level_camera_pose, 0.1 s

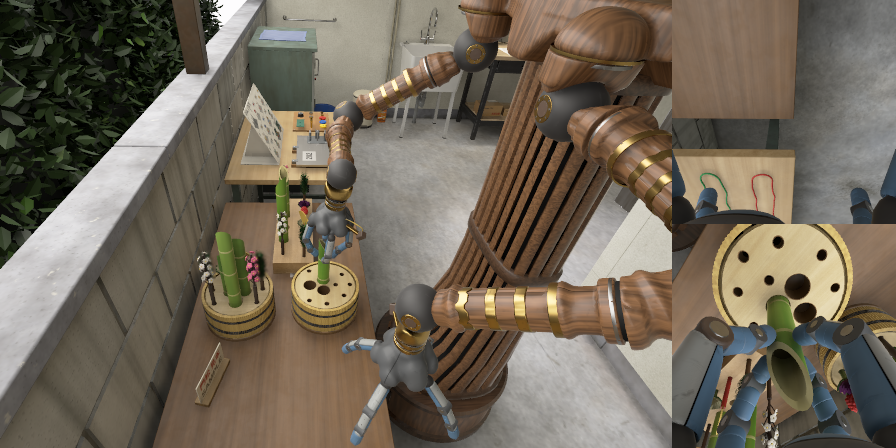R 2 773 843, -13 99 -1, -99 -13 -5, 32, tips 0 -25 179, 26 0 179, 0 26 178, -26 0 178. L 166 777 410, 0 100 1, 65 0 76, 195, tips 0 136 159, 138 0 162, 0 -138 162, -138 0 162. Base. Camera 1004, 3 62 79, 100 -5 0
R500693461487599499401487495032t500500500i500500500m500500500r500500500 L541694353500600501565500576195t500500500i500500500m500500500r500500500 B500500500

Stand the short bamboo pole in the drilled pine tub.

R500693461487599499401487495033t500499500i501500500m500501500r499500500
